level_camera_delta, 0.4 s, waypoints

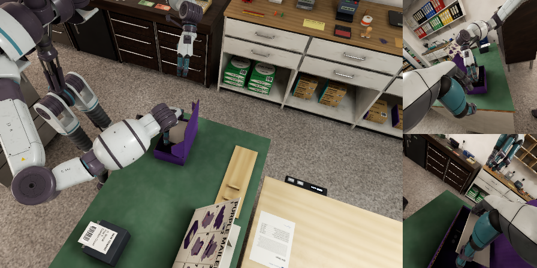R -110 935 710, -2 100 0, 30 0 95, 119, tips 21 -14 152, 30 129 154, 5 128 154. L -76 801 964, -15 98 -14, -8 13 99, 37, tips 19 -26 153, 30 -84 155, 6 -84 155. Base. Camera 1879, 2 81 59, 100 -3 0

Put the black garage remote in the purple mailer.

R500515498500501499488t500521505i499485504m500491501 L499499499500500500499t500500500i500501500 B500500500
